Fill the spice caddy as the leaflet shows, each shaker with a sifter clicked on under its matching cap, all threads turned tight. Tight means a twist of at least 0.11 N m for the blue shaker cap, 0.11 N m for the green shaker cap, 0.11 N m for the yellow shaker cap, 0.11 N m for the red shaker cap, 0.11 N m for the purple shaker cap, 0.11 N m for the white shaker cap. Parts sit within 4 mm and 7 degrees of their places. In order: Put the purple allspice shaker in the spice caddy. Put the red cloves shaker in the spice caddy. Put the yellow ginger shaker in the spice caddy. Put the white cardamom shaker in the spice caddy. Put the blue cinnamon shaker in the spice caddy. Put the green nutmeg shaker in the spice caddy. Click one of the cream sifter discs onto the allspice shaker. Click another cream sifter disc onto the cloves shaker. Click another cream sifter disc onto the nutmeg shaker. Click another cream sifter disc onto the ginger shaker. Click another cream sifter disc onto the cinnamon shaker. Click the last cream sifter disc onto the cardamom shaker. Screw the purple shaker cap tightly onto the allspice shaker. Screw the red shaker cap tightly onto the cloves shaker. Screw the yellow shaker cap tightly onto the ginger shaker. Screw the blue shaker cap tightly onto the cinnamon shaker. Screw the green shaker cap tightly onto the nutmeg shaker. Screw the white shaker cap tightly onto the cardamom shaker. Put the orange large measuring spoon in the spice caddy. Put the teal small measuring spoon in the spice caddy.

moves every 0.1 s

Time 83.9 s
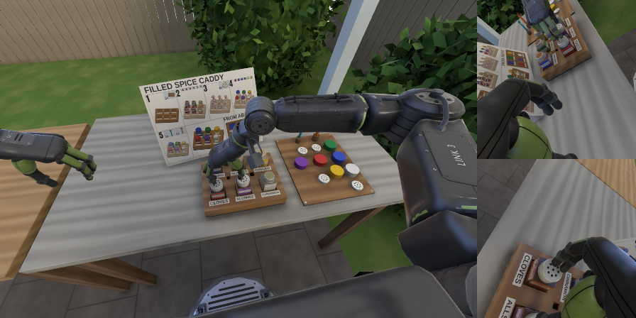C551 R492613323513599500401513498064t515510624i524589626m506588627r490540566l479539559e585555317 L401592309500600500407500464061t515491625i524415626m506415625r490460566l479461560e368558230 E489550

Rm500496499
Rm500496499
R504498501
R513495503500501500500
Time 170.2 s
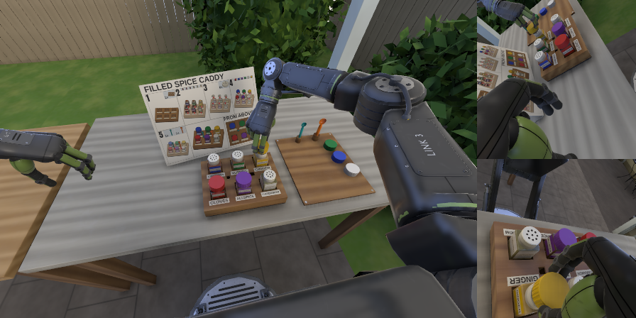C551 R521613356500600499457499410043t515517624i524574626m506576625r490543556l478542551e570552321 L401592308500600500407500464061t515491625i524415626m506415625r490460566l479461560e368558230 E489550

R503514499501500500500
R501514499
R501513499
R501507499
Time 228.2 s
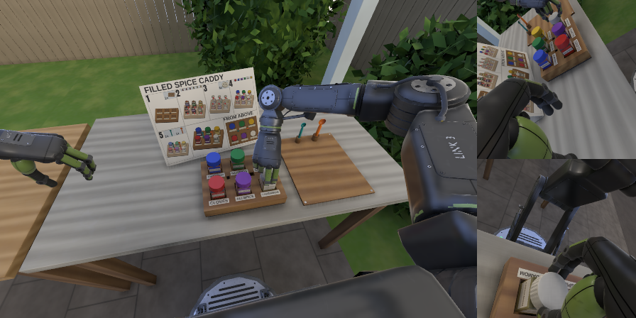C551 R524619331500600500486500401043t515515624i524573625m507573625r490542556l478542551e583550318 L401592309500600500407500464061t515491625i524415626m506415625r490460566l479461560e368558231 E489550

R500502500500525500500e516498493
R500502500501537500500
R500501500501546500500
R500501500501550501500e536499479
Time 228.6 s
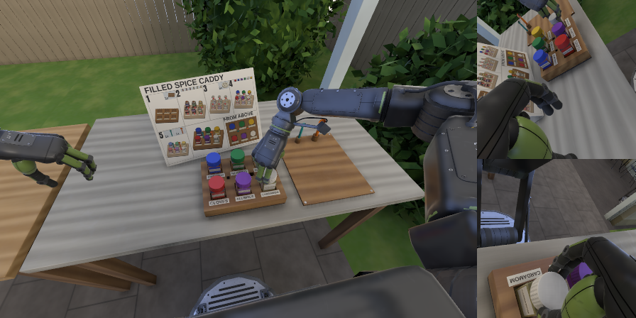C551 R524620332501600501435501424043t515515624i524573625m507573625r490542556l478542551e593550313 L401592309500600500407500464061t515491625i524415626m506415626r490460566l479461560e368558231 E489550

R501501501500551501500
R501502501500551500500e531492476
R500502501500550500500
R501501500501543501500
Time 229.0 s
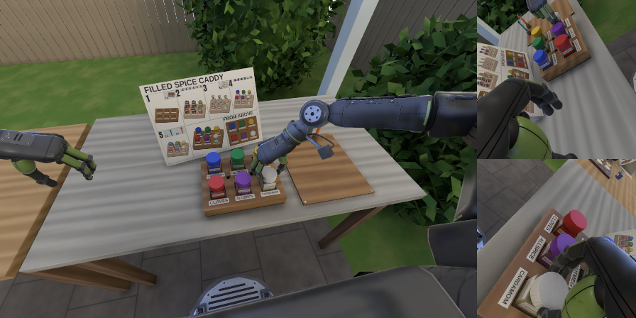C551 R524619333501600500401501487043t515515624i524573625m507573625r490542556l478542551e606546303 L401592309500600500407500464061t515491625i524415626m506415626r490460566l479461560e367558231 E489550

R501501500501536501500
R501501501500533500500e505482492
R501501500500530500500e502485495
R501501499500527500500e505499495
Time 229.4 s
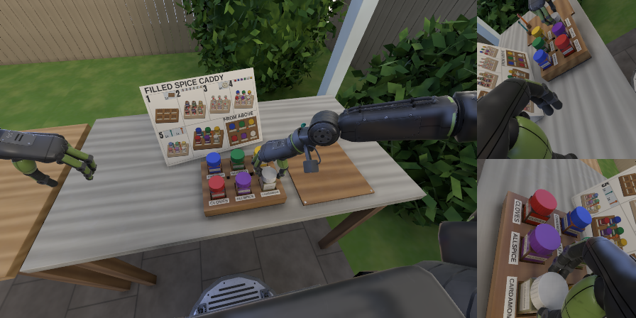C551 R524620333501600500405501532043t515515624i524573625m507573625r490542556l478542551e610540299 L401593309500600500407500464061t515491625i524415626m506415626r490460566l479461560e368559231 E489550

R502501499500527500500e508512494
R502501500501528500500i500497499m499495498r500501500
R502501500501531500500
R502501500501536500500
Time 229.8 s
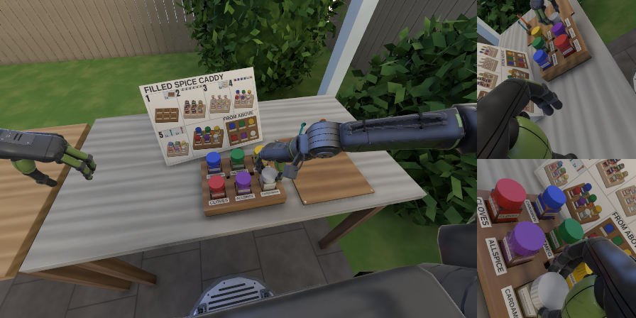C551 R524619333501600500427501569043t515515624i524573625m506573625r490543556l478542551e612545298 L401592309500600500407500464061t515491625i524415626m506415625r490460566l479461560e367558231 E489550

R502501501501540500500
R502501501501545500500
R502501500501549500500
R503500500501551500500e462506531
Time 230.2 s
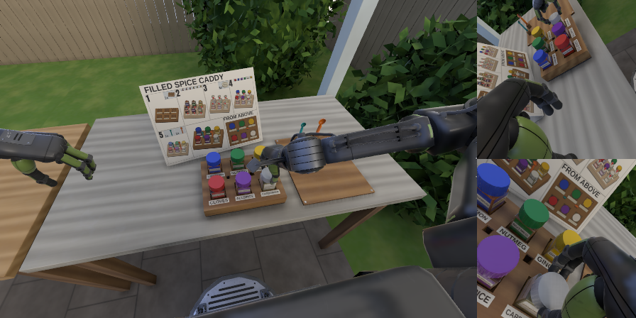C551 R524620333500600500485500599043t515515624i524573625m506573624r490543556l478542551e604550305 L401592309500600500407500464061t515491625i524415626m506415625r490460566l479461560e367558231 E489550

R503500500501549500500
R503500499501546499500
R502500499501536499500
R502500499501519499500
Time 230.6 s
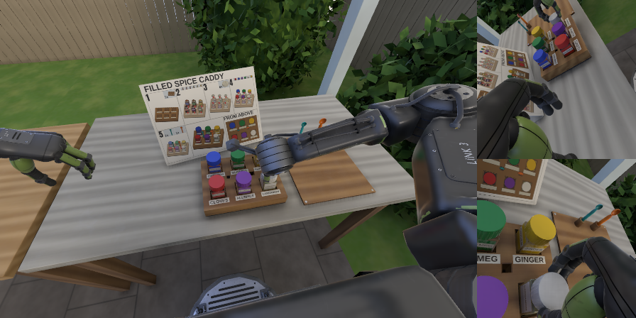C551 R525619333500600500542500591043t514515624i524573625m506573624r490543556l478542551e589552315 L401591309500600500407500464061t515491625i524415626m506415625r490460566l479461560e368558231 E489550

hold
R502500499500502500500
hold
hold
R502499500t501506499i500498500m500497499
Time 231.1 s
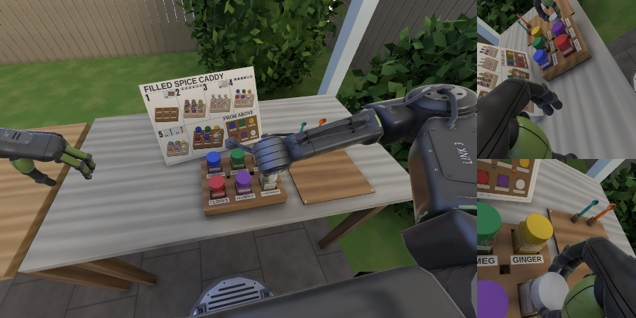C551 R525619333500600500544500590043t515515624i524573625m506573624r490543556l478542551e588553316 L401591309500600500407500464061t515491625i524415626m506415625r490460566l479461560e368558231 E489550

Rt500501500i500499500m500499500
Rt500498500i500502500m500502500
R501499499500499500500t500496500i500504500m500504500
R501499499500492500500t500493500i500510500m500510500r500499501l500499501
R501498499500483500500i500509500r500498504
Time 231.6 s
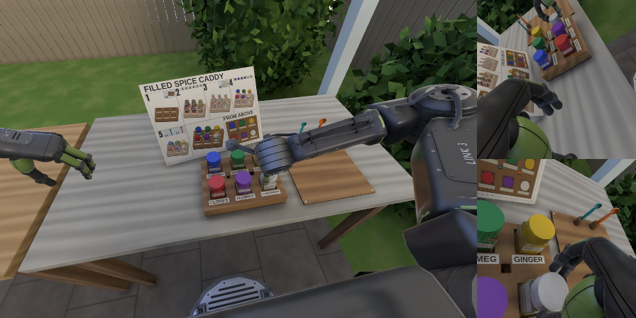C551 R525619332500600500537500593056t515510624i524579625m506580625r490542557l478541551e589552315 L401591309500600500407500464061t515491625i524415626m506415625r490460566l479461560e368558231 E489550

R501499499500468500500t500498500r500499504l501498505
R500500499500454500500i499503500r500499507l501499503e540493475
R500499499500447501500l501499506
R500498499500447501500r500499505e541494466
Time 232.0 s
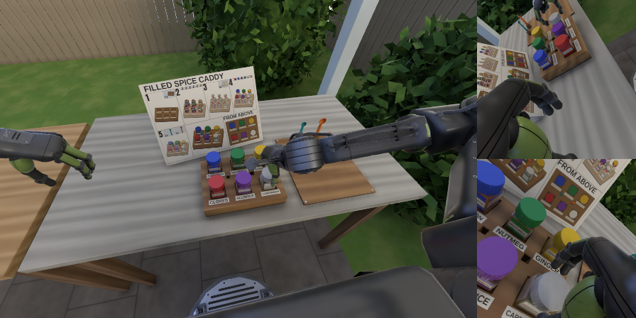C551 R524619332501600500471500596060t515509624i524584625m506583625r490541564l479539557e604550306 L401591309500600500407500464061t515491625i524415626m506415626r490460566l479461560e367558231 E489550

R500499499500452501500r500500502l500499504e528491473
R500499499499457501500r500500502l500500502
R500499499499461501500e508486489
R500499499500467501500
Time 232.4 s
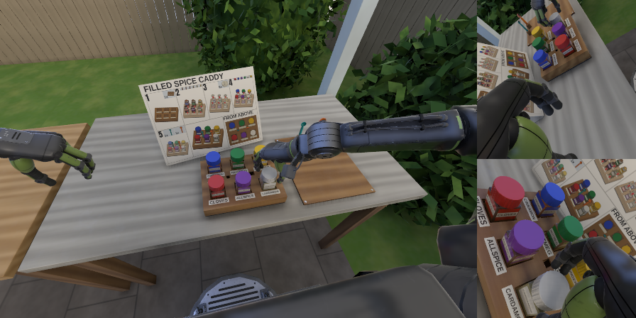C551 R524619332501600500421501561060t515509624i523584625m506584625r490540566l478539559e612545297 L401591309500600500407500464061t515491625i524415626m506415625r490460566l479461560e367558231 E489550

R500498500500471501500
R501499499500472501500e500498500
R501499499500471500500e500511502
R501499499500469500500e498522505
